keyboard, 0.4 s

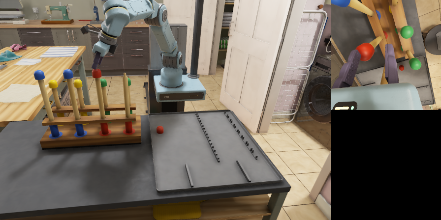R -257 266 849, -44 90 2, 4 0 100, 47. Base. Camera 1478, 1 49 87, 100 -1 0

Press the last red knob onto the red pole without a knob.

> r10
